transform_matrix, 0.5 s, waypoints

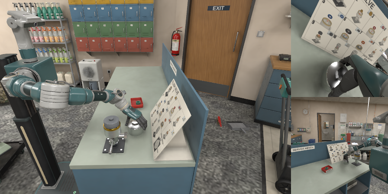R 635 -119 46, 0 0 -100, 99 -16 0, 96, tips 15 -11 123, 21 102 126, 4 105 125, -12 106 121, -28 104 103. Base. Camera 699 -909 648, 0 89 -46, 100 0 -1
matrix: 0.162 0.987 0.002 0.635 0.987 -0.162 0.003 -0.119 0.004 0.001 -1.000 0.046; gripper: 0.096; thumb: 0.015 -0.011 0.123; index: 0.021 0.102 0.126; middle: 0.004 0.105 0.125; ring: -0.012 0.106 0.121; little: -0.028 0.104 0.103
base: 0.000 0.000 0.000

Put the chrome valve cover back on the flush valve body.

gripper: 0.093; thumb: 0.015 -0.010 0.123; index: 0.021 0.104 0.124; middle: 0.004 0.095 0.125; ring: -0.012 0.094 0.121; little: -0.028 0.098 0.106
